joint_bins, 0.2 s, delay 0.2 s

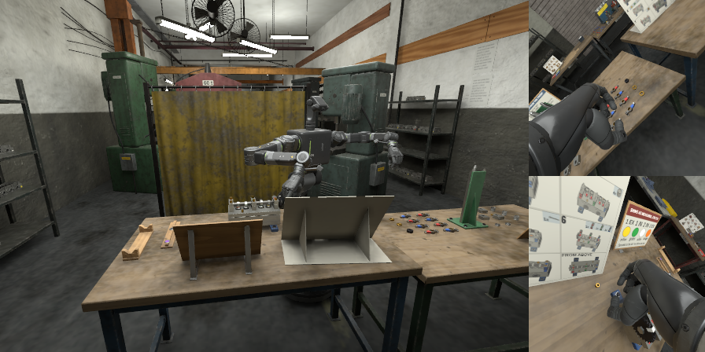R joints 73 75 -71 106 49 -100 104, 436 -496 148, 2 1 -100, 23 -97 0, 12, tips 17 28 106, 17 66 107, 7 44 74, -10 40 66, -22 40 59. L joints 43 88 -34 113 103 -57 -19, 413 360 204, 5 -5 -100, -77 63 -7, 12, tips 17 -28 107, 18 -66 108, 6 -43 74, -10 -40 66, -22 -39 60. Torso joints 288. Base. Camera 1312 -1233 590, -81 53 -26, 55 84 -1

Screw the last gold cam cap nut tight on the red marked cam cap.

117 113 127 95 125 131 147 31 128 128 128 128 128 128 128 128 128 128 128 128 128 128 128 128 128 128 128 128 128 128 33 128 128 128 128 128 128 128 128 128 128 128 128 128 128 128 128 128 128 128
